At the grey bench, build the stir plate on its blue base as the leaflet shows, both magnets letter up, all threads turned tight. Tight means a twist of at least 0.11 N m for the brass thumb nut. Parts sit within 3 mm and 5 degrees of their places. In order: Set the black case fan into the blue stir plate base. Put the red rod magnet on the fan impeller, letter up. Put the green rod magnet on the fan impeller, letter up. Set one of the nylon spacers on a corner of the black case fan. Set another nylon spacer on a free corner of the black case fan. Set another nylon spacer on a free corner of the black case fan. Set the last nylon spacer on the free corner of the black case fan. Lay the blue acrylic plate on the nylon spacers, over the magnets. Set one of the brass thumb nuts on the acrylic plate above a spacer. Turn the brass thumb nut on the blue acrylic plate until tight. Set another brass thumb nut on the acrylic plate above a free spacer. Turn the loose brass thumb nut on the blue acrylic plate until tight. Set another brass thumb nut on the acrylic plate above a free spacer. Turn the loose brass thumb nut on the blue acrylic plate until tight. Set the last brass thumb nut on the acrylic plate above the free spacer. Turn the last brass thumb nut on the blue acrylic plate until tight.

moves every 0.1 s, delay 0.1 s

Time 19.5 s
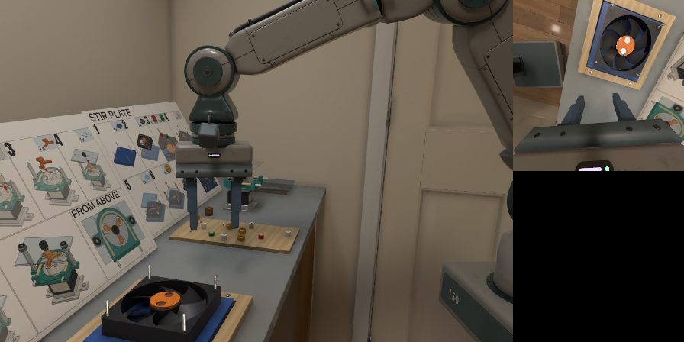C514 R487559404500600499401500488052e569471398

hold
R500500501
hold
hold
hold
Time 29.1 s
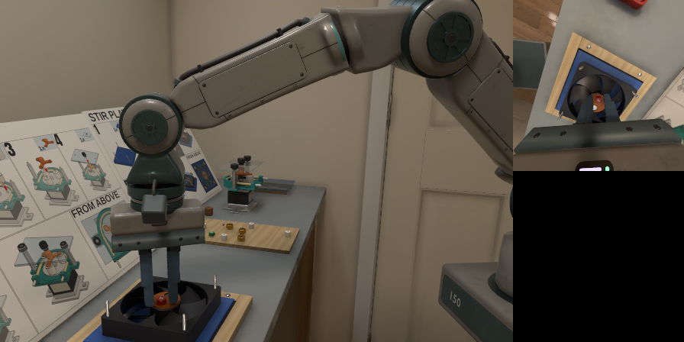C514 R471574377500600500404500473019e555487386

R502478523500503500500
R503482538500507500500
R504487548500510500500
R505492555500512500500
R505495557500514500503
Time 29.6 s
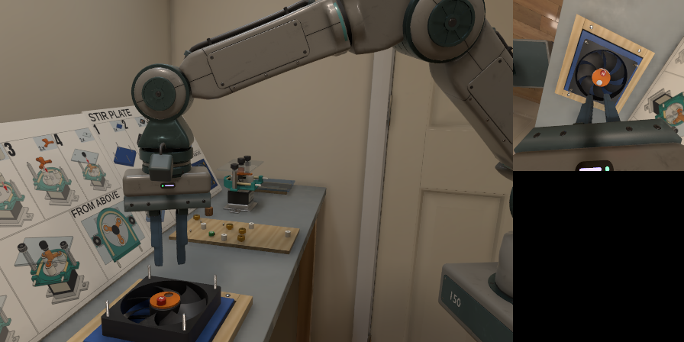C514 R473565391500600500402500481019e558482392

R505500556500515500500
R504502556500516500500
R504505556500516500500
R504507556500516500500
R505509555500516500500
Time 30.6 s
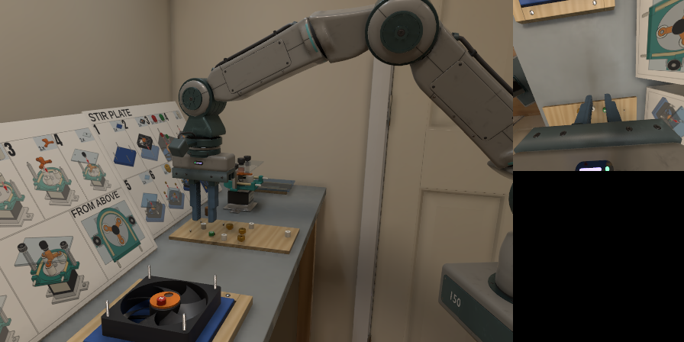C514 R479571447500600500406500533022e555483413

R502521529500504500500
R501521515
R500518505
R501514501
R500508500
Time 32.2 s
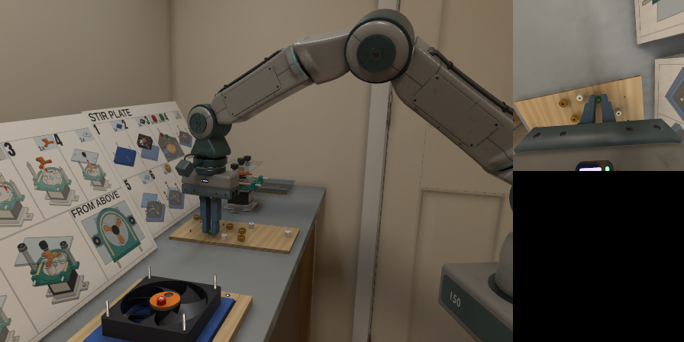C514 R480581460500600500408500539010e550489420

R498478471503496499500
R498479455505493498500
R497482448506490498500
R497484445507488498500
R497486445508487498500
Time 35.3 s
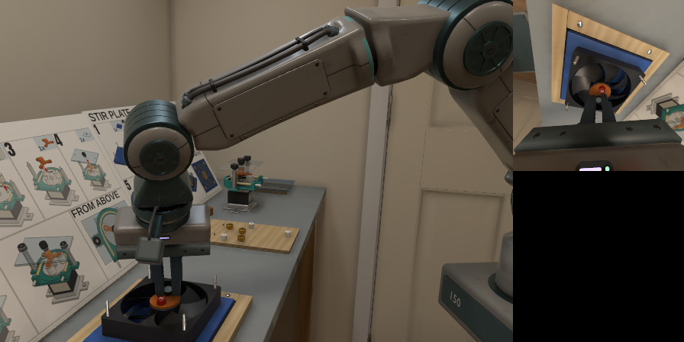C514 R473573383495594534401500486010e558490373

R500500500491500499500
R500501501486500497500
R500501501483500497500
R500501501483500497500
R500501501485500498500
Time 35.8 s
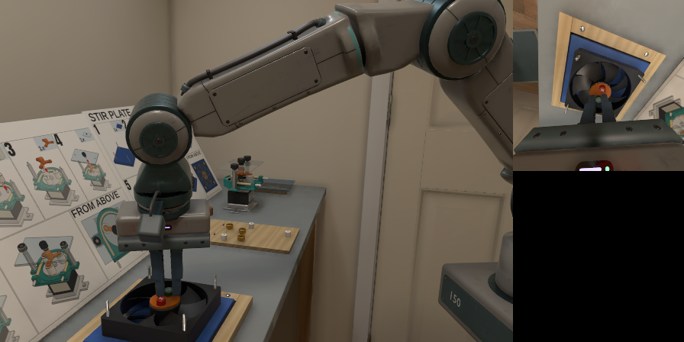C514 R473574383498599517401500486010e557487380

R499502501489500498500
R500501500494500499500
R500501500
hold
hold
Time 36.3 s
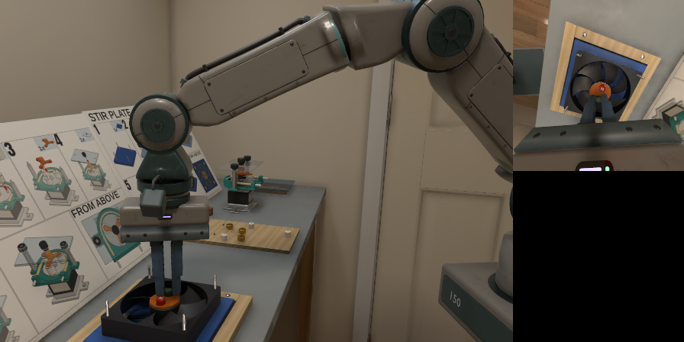C514 R473574383500600500401500486010e556486387

R500501500500500500510
R500501500500500500509
hold
hold
R500496500
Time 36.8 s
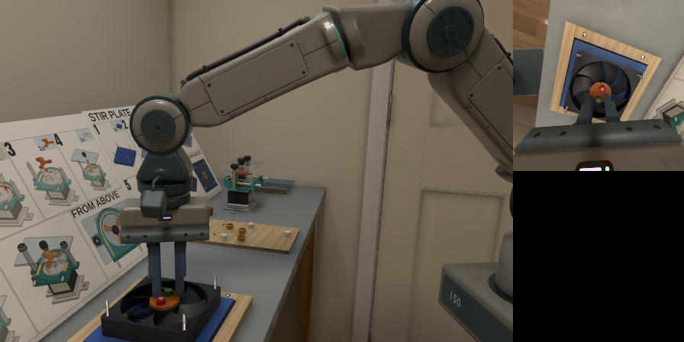C514 R473574383500600500401500486019e556486387

R500491500
R501485507
R503481518500501500500
R506481533500503500500
R508487545500506500500
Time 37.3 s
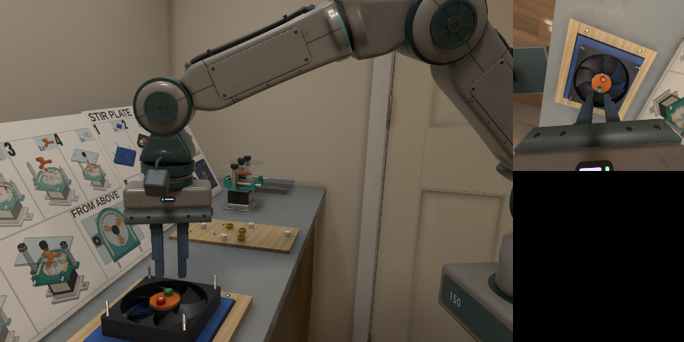C514 R474568387499600500401499487019e557483389

R509493553500508500500
R510497556500508500500
R510501556500509500503
R510506555500510499500
R509511554500510499500
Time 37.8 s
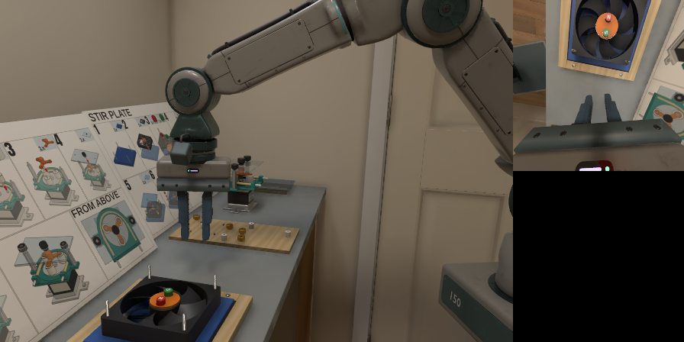C514 R479566414499600500400499501022e561477399

R509512554500510500500
R510512554500509500500
R510512554500509500500
R509514552501508500500
R508516548501506500500
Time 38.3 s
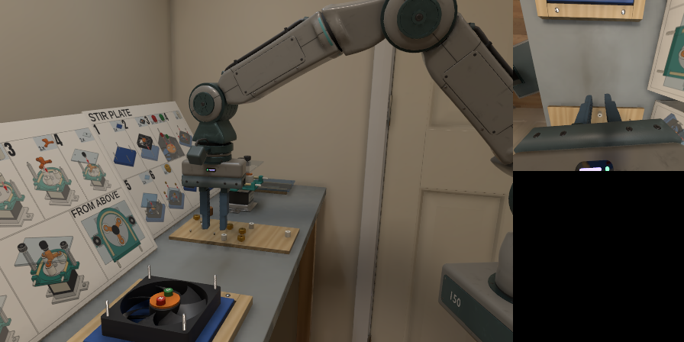C514 R484572442500600500402500518022e559478410

R507518538500504500500
R504519525
R502517512
R501515503
R501511500
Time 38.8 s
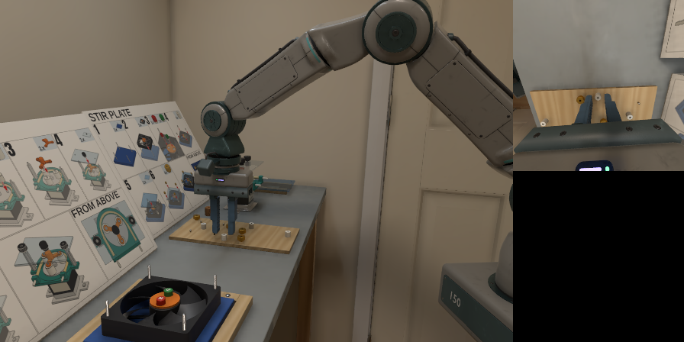C514 R487581456500600500403500523022e556482417

hold
hold
hold
R499500500500500500478
hold
R500500500
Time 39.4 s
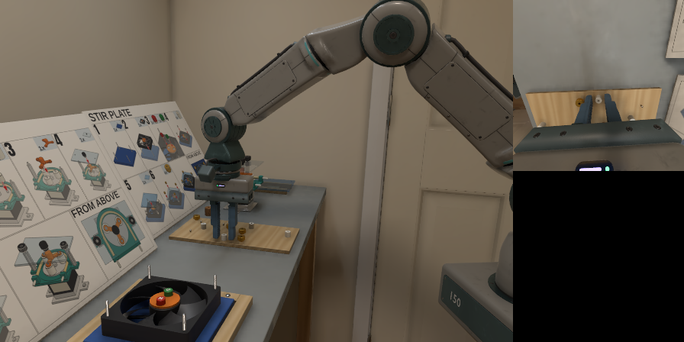C514 R487583456500600500403500523017e555483418

hold
R500496500
R500490500
R498482494500499500500
R494475483500498500500
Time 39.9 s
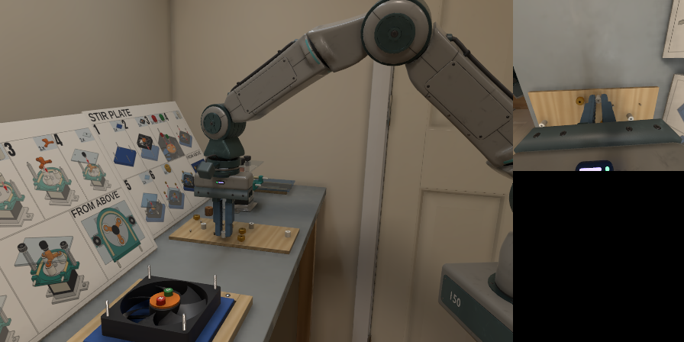C514 R487581456500600500403500523010e556482417

R489472469500496500500
R485475457500493500500
R482478450500491500500
R481482447500490500500
R481484446500489500500
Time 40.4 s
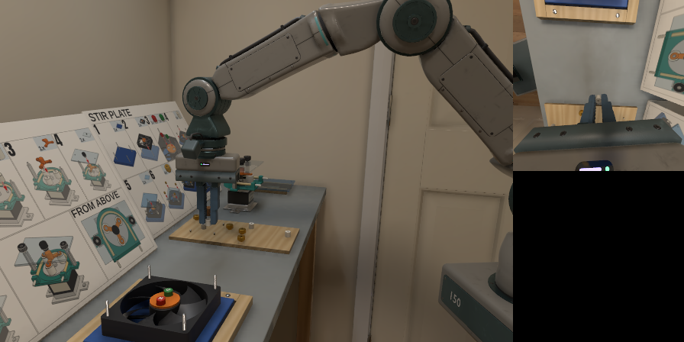C514 R480568437500600500401500512010e558479410

R480487446500488500500
R480488445500488500500
R481490445500488500500
R481491445500488500500
R480493445499488500500
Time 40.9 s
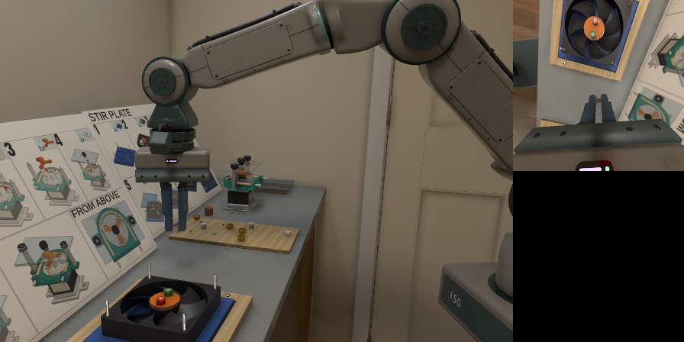C514 R470562409500600501400500491010e555483400

R480496445499489500500
R480499445500490500500
R481503447500492500500
R482507451500493500500
R485511462
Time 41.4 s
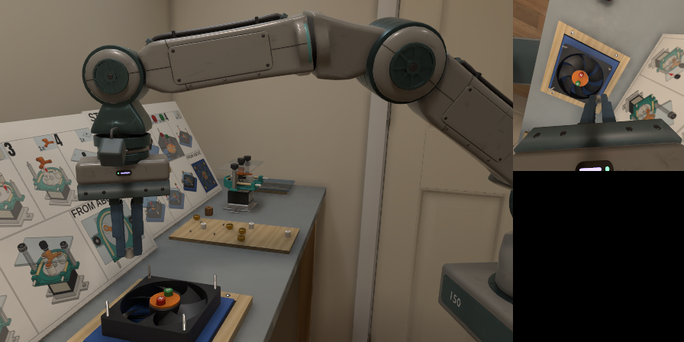C514 R459561382500600501403500474010e547495390

R490513477500498501500
R495510490
R499504497
R500501499499500500500
hold
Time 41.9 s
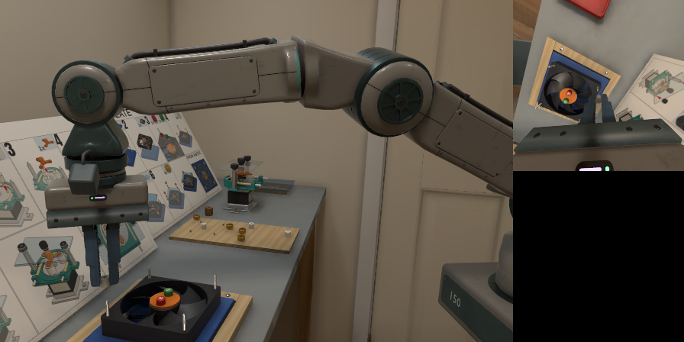C514 R455565373499600501404500471010e542505386

hold
hold
R501503497
R502507495
R502510495
R502510497
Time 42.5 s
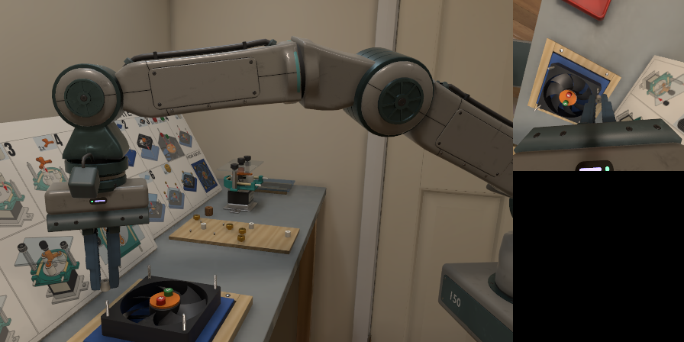C514 R455567372500600500404500471010e542505386

R501509499
R500508499
R500509500
R500512501
R500510501
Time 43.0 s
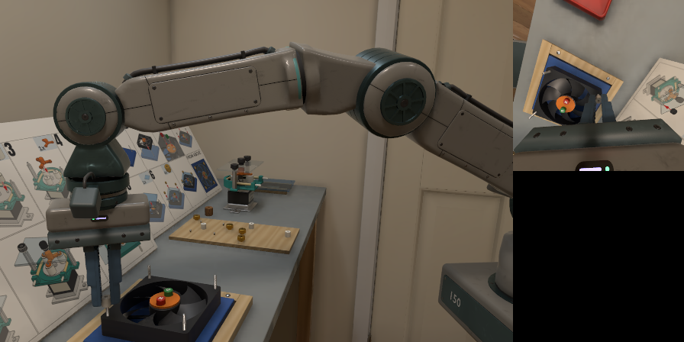C514 R456571371500600500404500471010e543505385

R500507500
R500504500
hold
hold
R500501500500500500510
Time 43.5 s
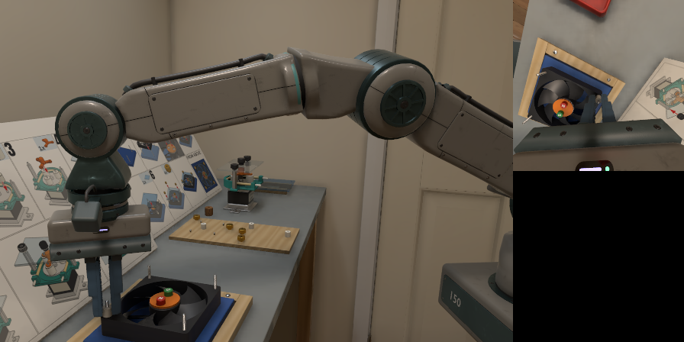C514 R456574371500600500404500471010e542506385

hold
hold
hold
R500496500
R500490500
R503483504
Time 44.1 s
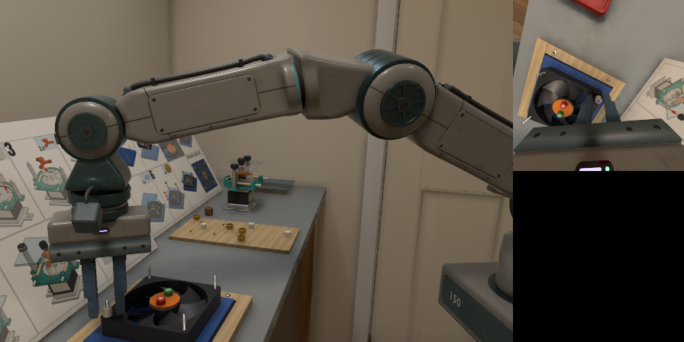C514 R456574371500600500404500471020e542506385

R507477510
R514477522500502500500
R523482535500505500500
R530488545500508500500
R534491548500510500500
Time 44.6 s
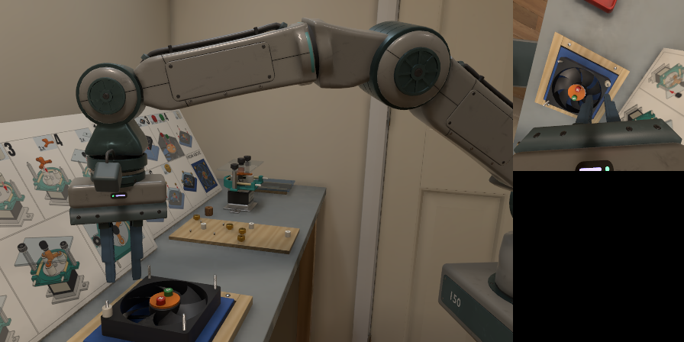C514 R461565379499600500403499474020e548494388

R534496548500511499503
R533499549501511499500
R533501549501512499500
R533502548500513500500
R533504549500513500500
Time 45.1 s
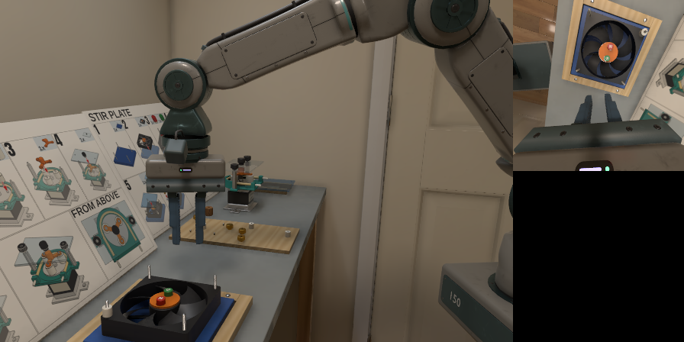C514 R479563403500600500400500493023e562477396

R533505549500513500500
R533506549500513499500
R533506548500513499500
R533507548501513500500
R533508548501512500500
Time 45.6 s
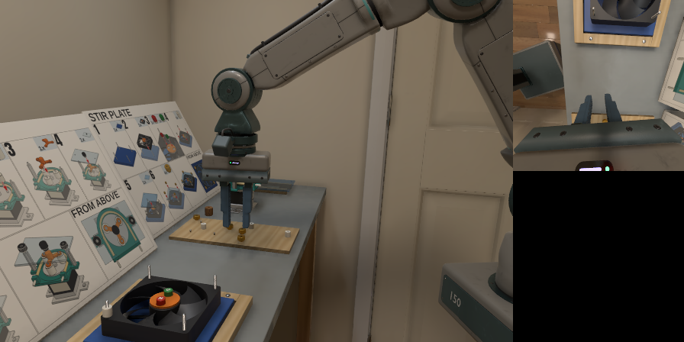C514 R496566428500600500401500516023e572468404

R533510548500511500500
R532512548500511499500
R531515546500509499500
R529518543500507500500
R524521534500504500500
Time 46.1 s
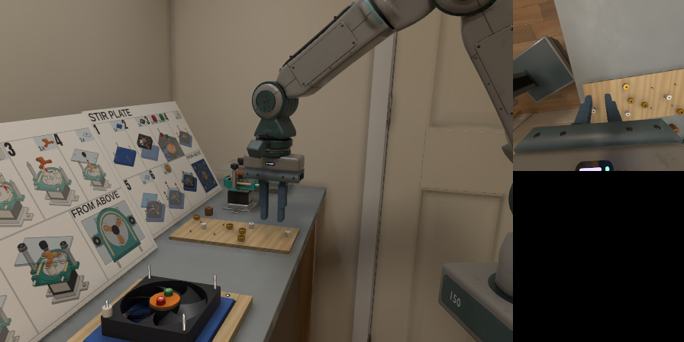C514 R513571452500600500406500535023e576466412

R515522521501502500500
R506521509
R502518503
R500511501
R500505500
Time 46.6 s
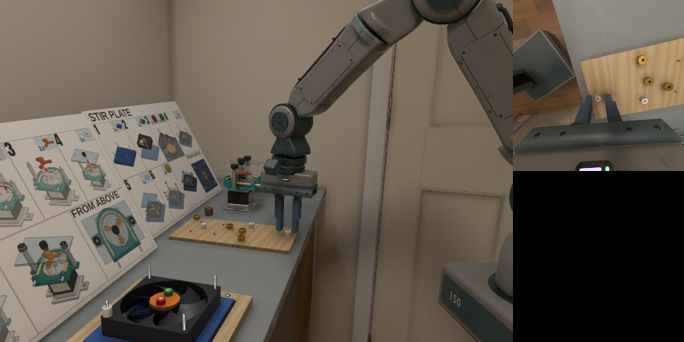C514 R521582462500600501408500539023e573468417

hold
hold
hold
R500500500500500500477
hold
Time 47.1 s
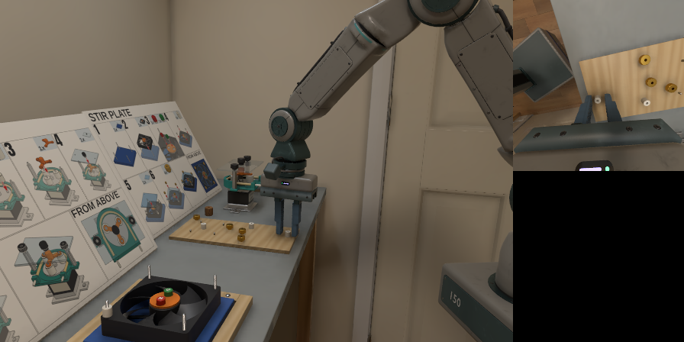C514 R521583462500600501408500539022e572468418

hold
hold
R500497500
R500491500
R496482495500499500500
R489475487500498500500
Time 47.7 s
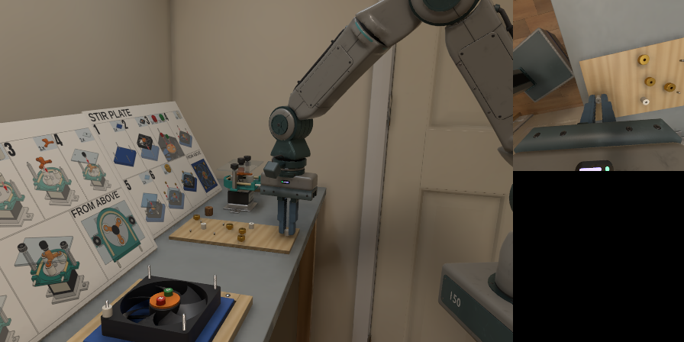C514 R521582462500600501408500539010e573468417

R480472477500496500500
R472474468500493500500
R466478461500491500500
R463482458500489500500
R463485458499488500500
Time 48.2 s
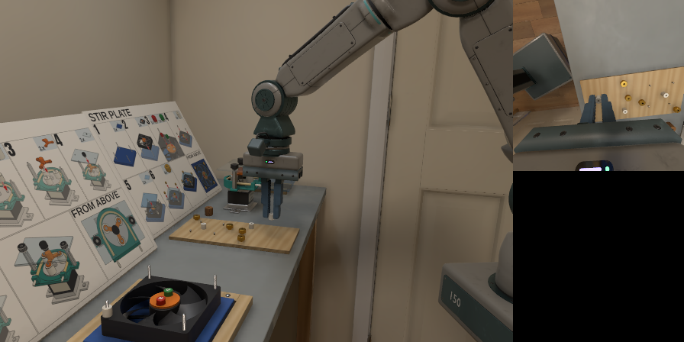C514 R510569449500600501405500530010e576466411

R463486458499488500500
R463487458500488500500
R463489457500487500500
R462491457500487500500
R462493457499488500500
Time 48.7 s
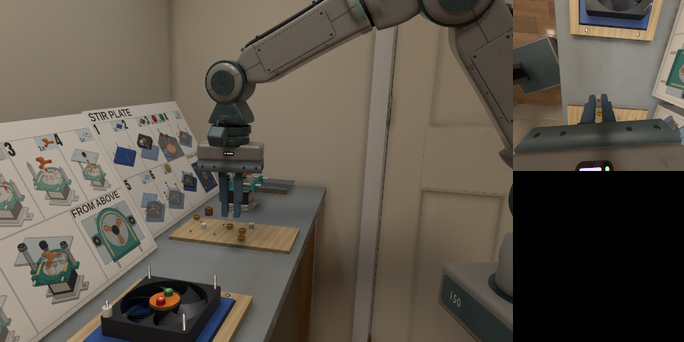C514 R490562428500600501400500509010e568471405

R462496457499488501500
R462500457500489501500
R464504459500491500500
R467509461500493500500
R474511471
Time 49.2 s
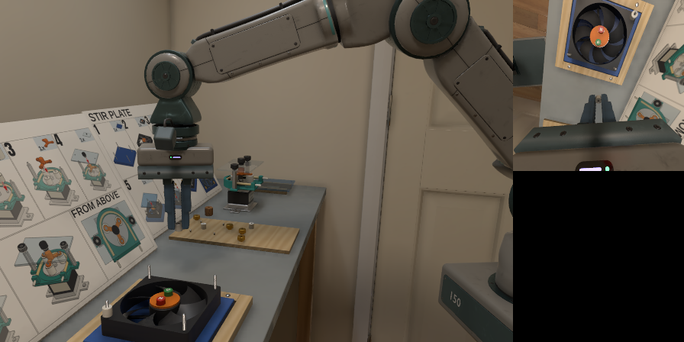C514 R470560407500600501401500489010e556483398

R484512482499498501500
R493510492
R498505498
hold
hold
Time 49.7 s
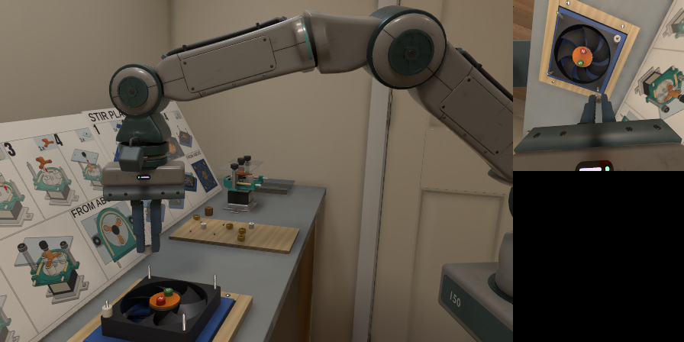C514 R463565398500600500401500485010e549491395

hold
hold
R501503497501500500500
R501507495
R501510495
R501510498
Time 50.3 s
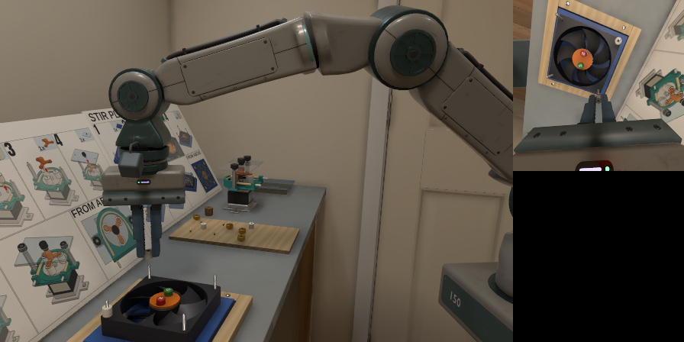C514 R463567397500600501401500485010e549491395

R501508499
R500508499
R500510500
R500512500
R500510500
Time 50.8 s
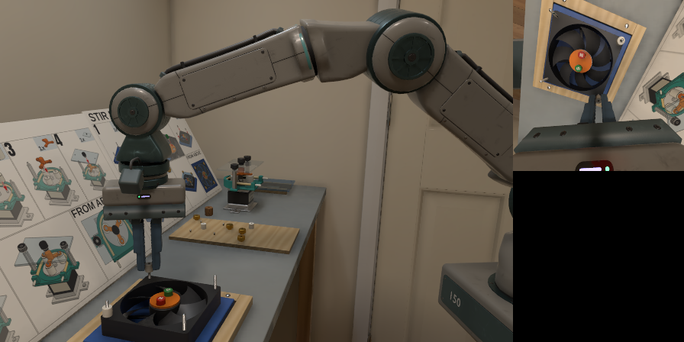C514 R463572396500600500401500485010e549492394

R500507500
R500503500
R500501500
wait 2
R500501500500500500510
hold
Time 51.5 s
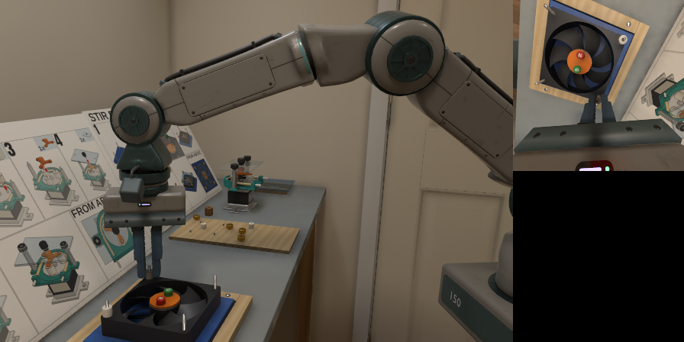C514 R463574396500600500401500485010e548493394

hold
hold
R500496500
R500490500
R500484505
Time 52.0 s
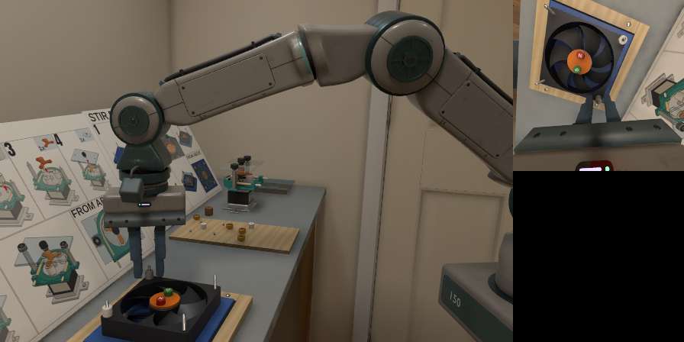C514 R463574396500600500401500485020e548493394

R502481514500501500500
R504484529500503500500
R506492544500506500500
R507501553500509500500
R507506557500511500500
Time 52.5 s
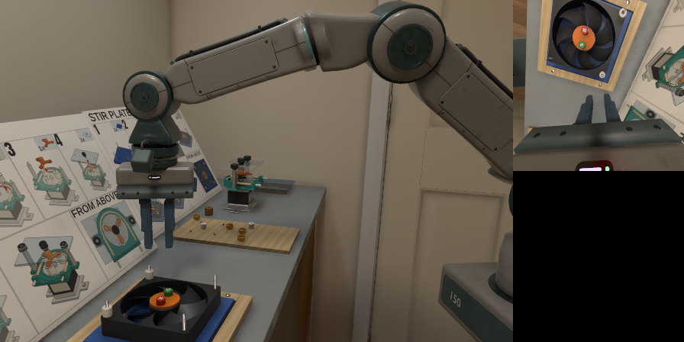C514 R465567409500600501400500491020e550489398

R508508557500512500500
R508509557500513500500
R508508557500513500500
R508508557500513500500
R508507558500513500503
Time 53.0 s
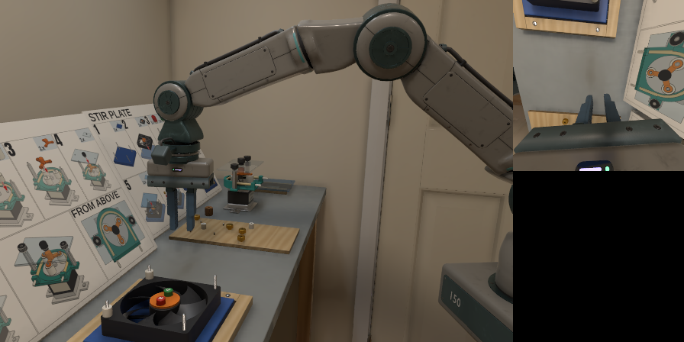C514 R470571439500600500401500512020e550488410

R507507557500512500500
R507508556500510500500
R507511552500508500500
R506514542500506500500
R504516528
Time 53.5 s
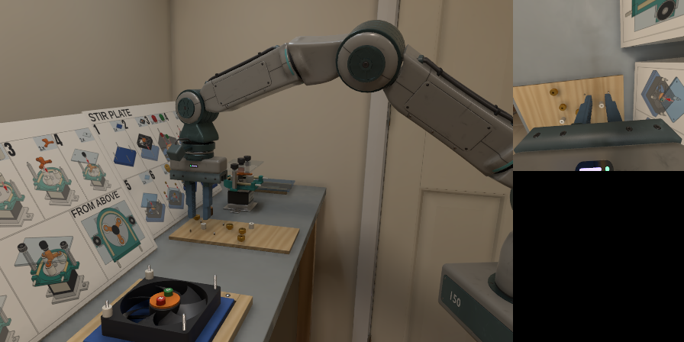C514 R474576466500600500405500531023e548493423

R502517514
R501515505
R500511501
R500505500
hold
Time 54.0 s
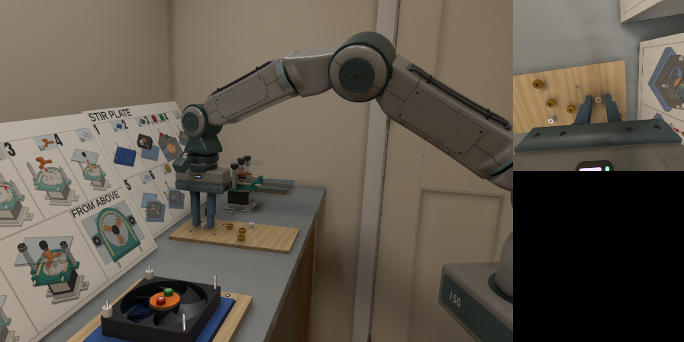C514 R475583472500600500405500532023e546497428

hold
R500500500500500500477
hold
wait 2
R500499500
R500494500
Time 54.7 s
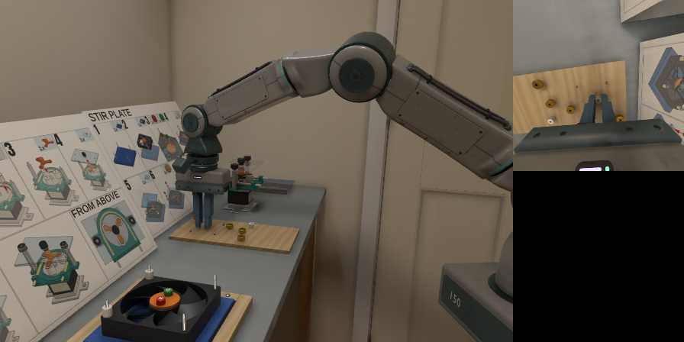C514 R475583472500600500405500532010e546497428

R500487498
R501480489
R501476477500498500500
R502476463500495500500
R503478453500492500500
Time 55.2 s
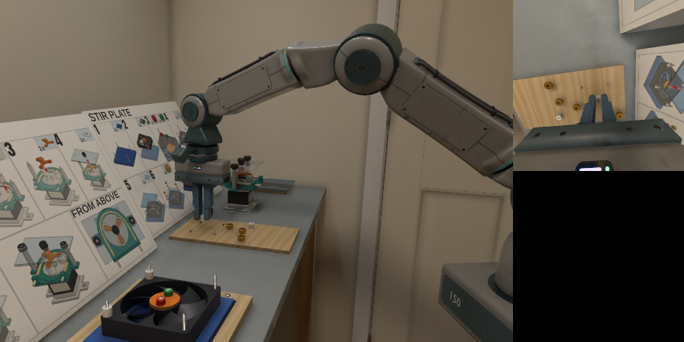C514 R475576468500600500405500531010e548493425

R504482447500490499500
R504484446500489499500
R504486446500489500500
R505487445500488500500
R505489445500487500500
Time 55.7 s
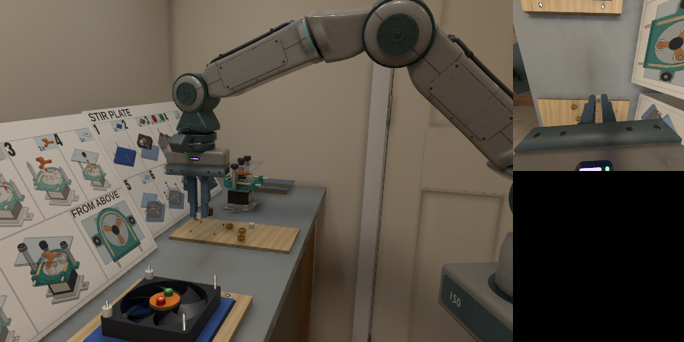C514 R476567442500600500401500515010e555482412

R504490445500487499500
R504491445500487500500
R504492445500487500500
R504493444499487500500
R504494445499487499500
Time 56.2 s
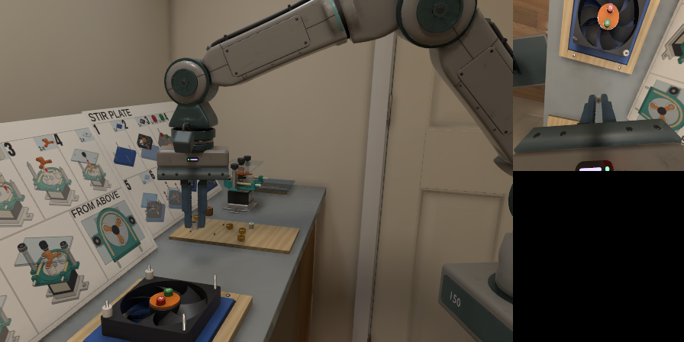C514 R478562414500600501400500492010e561477401

R504496445500488500500
R504497444500488500500
R504500444500489500500
R504503445500491500500
R504507449500493500500
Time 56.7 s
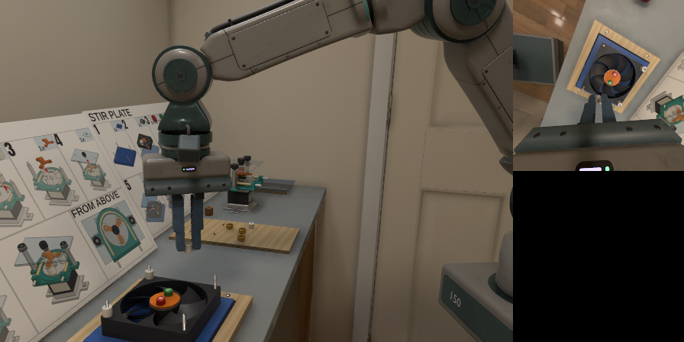C514 R479560385500600501405500470010e563477391

R503510456499495500500
R502512471
R501511485
R501507495
hold
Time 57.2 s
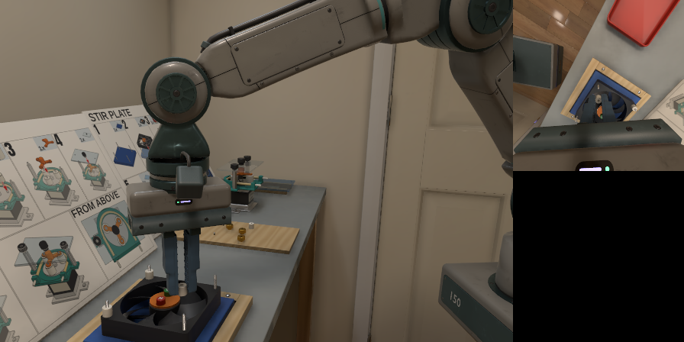C514 R480565366500600500407500463010e562480383

R500500500
R500500500501500500500
hold
hold
R501503498
